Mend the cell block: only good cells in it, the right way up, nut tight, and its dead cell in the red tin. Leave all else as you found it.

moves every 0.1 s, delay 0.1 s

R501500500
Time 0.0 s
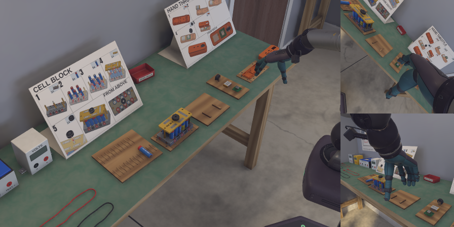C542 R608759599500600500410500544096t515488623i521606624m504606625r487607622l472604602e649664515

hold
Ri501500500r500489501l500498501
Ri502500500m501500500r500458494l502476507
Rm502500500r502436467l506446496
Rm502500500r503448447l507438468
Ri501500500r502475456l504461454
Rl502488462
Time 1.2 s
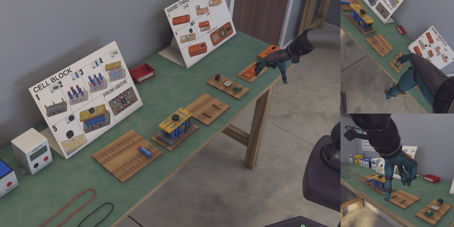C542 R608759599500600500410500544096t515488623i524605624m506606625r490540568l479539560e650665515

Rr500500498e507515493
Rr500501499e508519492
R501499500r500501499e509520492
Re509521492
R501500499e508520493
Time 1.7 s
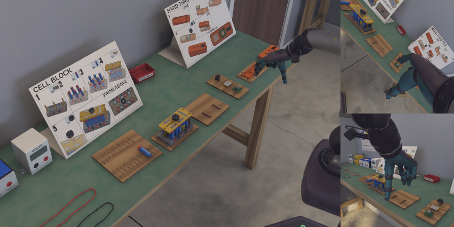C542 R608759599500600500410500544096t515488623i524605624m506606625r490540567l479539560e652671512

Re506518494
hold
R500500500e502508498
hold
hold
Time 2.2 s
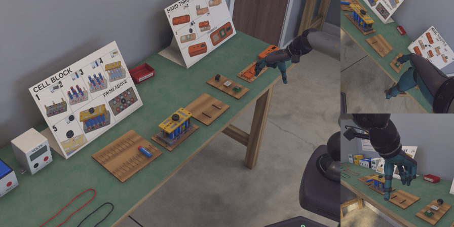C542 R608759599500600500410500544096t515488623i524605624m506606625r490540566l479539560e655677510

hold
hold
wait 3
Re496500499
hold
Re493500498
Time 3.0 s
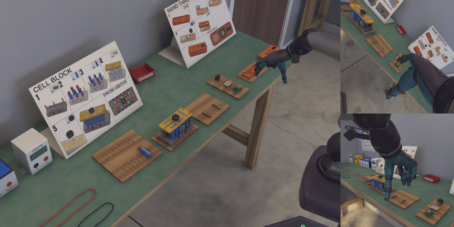C542 R608759599500600500410500544096t515488623i524605624m506606625r490540566l479539560e655678510

hold
Re491500498
hold
Re487501497
Re484502496
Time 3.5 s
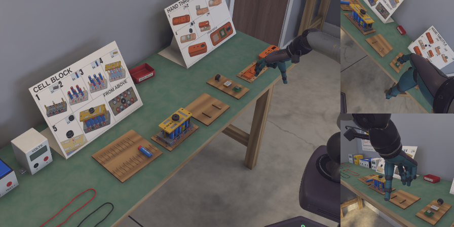C542 R608759599500600500410500544096t515488623i524605624m506606625r490540566l479539560e652678509

Re478503495
Re474503495
Re467505495
Re462507495
R499500499t500506501i500491501m500493500e461510495
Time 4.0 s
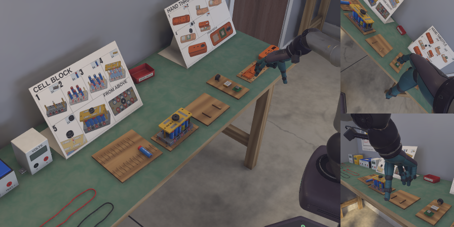C542 R608759599500600500410500544096t515488623i524605624m506606625r490540566l479539560e639680507

R492500495t500512501i500485501m500488500e471508492
R482501490500501500500t500513501i500486501m500488500
R466501481t500513500i500489500m500488500
R453502473500502500500t500512500i500489500m500488500
R443502466500502500500t500513500i500490500m500488500
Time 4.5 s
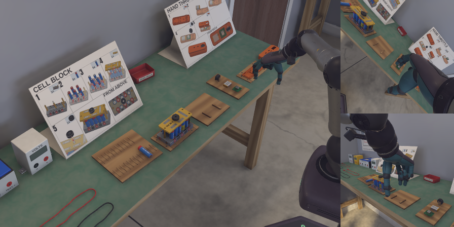C542 R602760596500600500411500545074t515502624i524589626m506593625r490540566l479539560e630682503

R441503461500503500500t500512500i500491500m500488500e479514460
R443503457500503501500t500504500m500495500e482516457
R446503454500503501500t500503500m500495500e485519455
R450502451500503501500t500499500m500499500e487522453
R452502448t501512499i500493499m500493499r500500499l500500499e490524452
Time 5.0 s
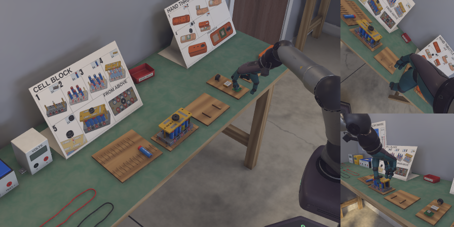C542 R577761579500600500412500548048t515515624i524577626m506579625r490540566l479539560e621689485

R456502446500502500500t500501500i500499500m500499500r500499500l501500500e494525452
R460502446500502500500t501513498i500494499m500493498r500500499l500500499e497526454
R467502452500502500500t499496500i500503500m500502500r500500501l500500501e500524460
R474502460e501520468
R483501472499501501500e502515478
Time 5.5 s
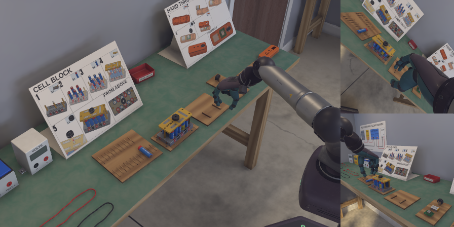C542 R557762556500600501414500551034t516524623i524572625m506573624r490540566l479539559e618700465

R489500482499501501500e501509486
R495500491e501505493
Re501501497
R501500499500500500500
hold
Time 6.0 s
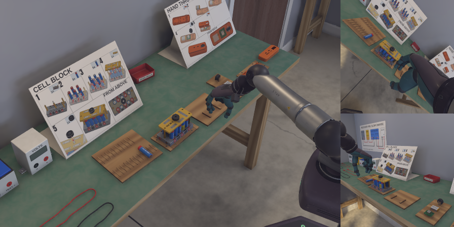C542 R552762548500600500415500552044t515517624i524576625m506576625r490540567l478539560e618704459

hold
hold
hold
R502499502
R503499502
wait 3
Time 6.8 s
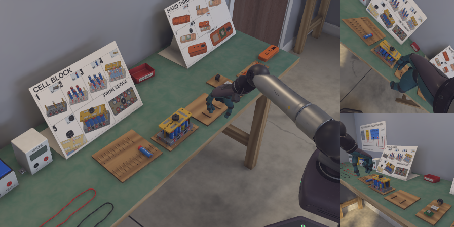C542 R552762548500600500415500552044t515517624i524576625m506576625r490540567l478539560e619704459

B501500500
B510499500
B525498500
B541497500
B552496500
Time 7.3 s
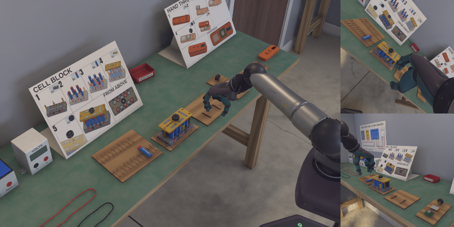C542 R548762551499600500415499552044t515517624i524576625m506576625r490540567l478539560e615704461

B556496500
B553496500
B543496500
B530497500
B513499500
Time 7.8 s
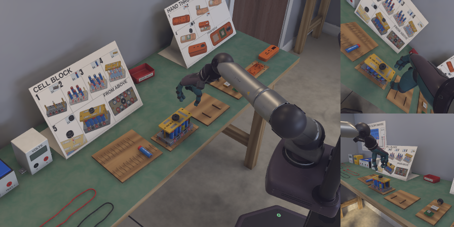C542 R524763565500600500415500552044t515517624i524576625m506576625r490540567l478539560e592704474

R503498499
hold
hold
hold
hold
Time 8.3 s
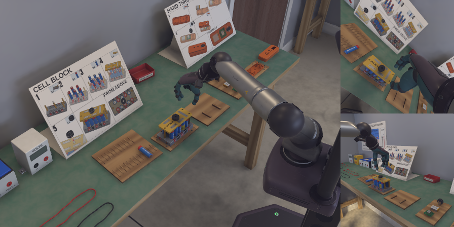C542 R523762565500600500415500552044t515517624i524576625m506576625r490540567l478539560e589704476

hold
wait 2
R500500501500500501500
R497501503501501502500
R494502505501502504500e501498502
R490503507502503506500e503496503
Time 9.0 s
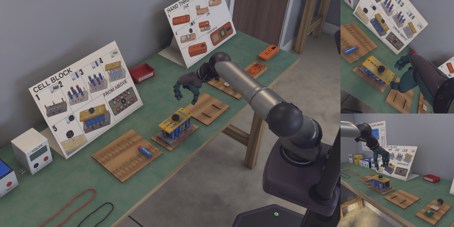C542 R522762566499600500415499553044t515517624i524576625m506576625r490540567l478539560e589704476

R488503508503504508500e504493505
R485503509504506510500e504493505
R484504510504507511500e504493506
R483505512504509512500e505492507
R484505513505511513500e505492509
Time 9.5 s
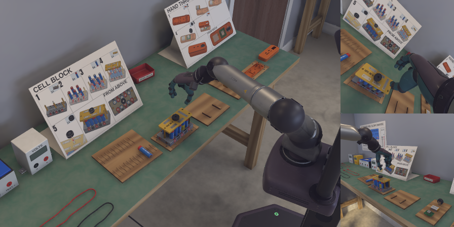C542 R515764569487599505420487558044t515517624i524576625m506576625r490540567l478539560e590701478

R486505514505513514500e506490509
R488504514506514515500e506490510
R491504515506516515500e506489512
R494504516506518515500e505489513
R497503516506520514500e504489515
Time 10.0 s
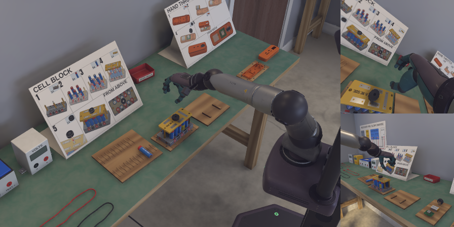C542 R508766576470594517437467570044t515517624i524576625m506576625r490540567l478539560e592697483

R501503516506522512500e502490517
R502501515505523511500e500490519
R504501515504525509500e496491522
R505502512503526506500e494492525
R506504508500527503500e492492529
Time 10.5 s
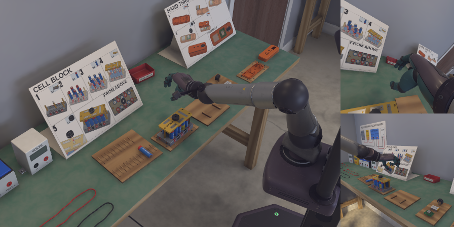C542 R507767583462585536470452582044t515517624i524576625m506576625r490540567l478539560e593692491

R507506503496526500500e492492531
R507507497492525498500e492493532
R507507490489522496500e494494531
R505506483486519494500e496494530
R504503478484515493500e499494529
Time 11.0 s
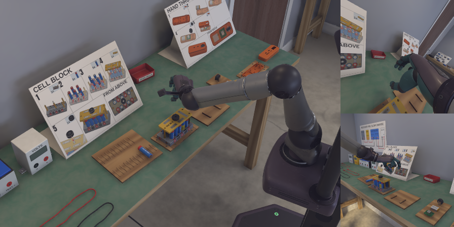C542 R510770583479588542506459591044t515517624i524576625m506576625r490540567l478539560e590689506

R503500475483512493500e500494527
R503497474482509493500e502494525
R503495473482507494500e503495522
R502493474483505494500e503496520
R502491475485504495500e503497517
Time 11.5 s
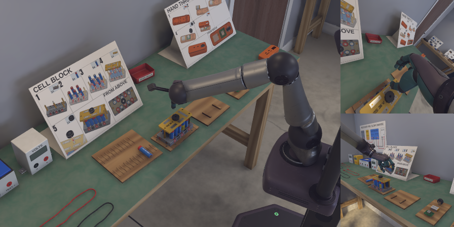C542 R511771572492597522518479596044t515517624i524576625m506576625r490540567l478539560e590687515

R502491478486502496500e503498514
R502491481488501497500e503498511
R502492485491501497500e502499508
R502494490494500498500
hold
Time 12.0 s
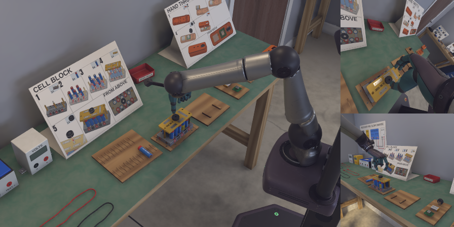C542 R512767562499600503521497598044t515517624i524576625m506576625r490540567l478539560e592685521

hold
hold
R501500500500502500500
R501502500500508500500
R501505500500517500500
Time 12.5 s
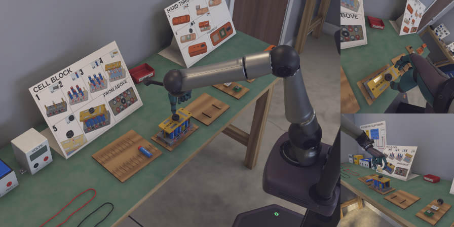C542 R512767560500600500523500597044t515517624i524576625m506576625r490540567l478539560e591686521

R501509500499531500500
R502512501500543500500
R502513501500546500500
R502512500500542500500
R502508500499531500500
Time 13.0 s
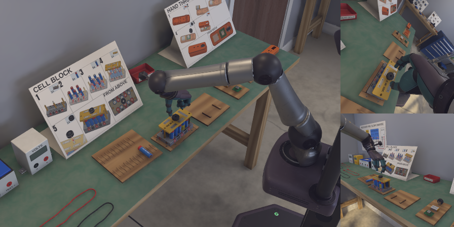C542 R512771560500600500568500574044t515517624i524576625m506576625r490540567l478539560e580692521

R502505501499521500500
R501503501500511500500
R501501500500505500500
R501500500
hold
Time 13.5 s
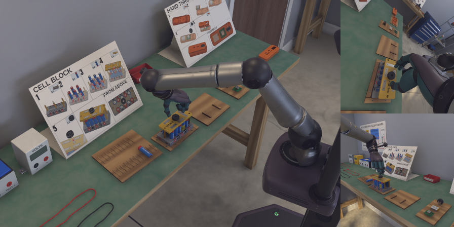C542 R512774560500600500584500554044t515517624i524576625m506576625r490540567l478539560e573697522

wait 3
R502508502
R502516502
R502520502
R501517501t500505500i500495500m500496500
R501511501
